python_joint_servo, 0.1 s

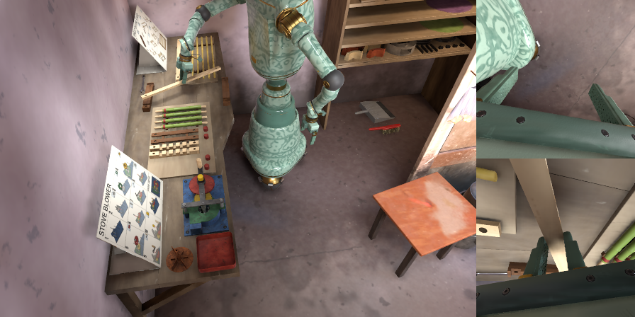R joints 67 29 -81 88 77 -84 76, 541 -122 883, 30 8 -95, -17 98 3, 25. L joints -24 62 -67 97 -13 -36 103, -22 361 636, 6 -4 -100, 8 100 -4, 110. Torso joints 377. Base. Camera 843 1576 2020, -23 -64 -73, -92 38 -4
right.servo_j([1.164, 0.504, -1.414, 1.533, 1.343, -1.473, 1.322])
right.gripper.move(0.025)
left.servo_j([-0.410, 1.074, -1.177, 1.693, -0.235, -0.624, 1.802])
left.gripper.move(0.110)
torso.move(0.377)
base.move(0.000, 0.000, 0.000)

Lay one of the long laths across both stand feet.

right.servo_j([1.180, 0.319, -1.431, 1.397, 1.306, -1.555, 1.560])
right.gripper.move(0.001)
left.servo_j([-0.411, 1.074, -1.176, 1.692, -0.237, -0.623, 1.803])
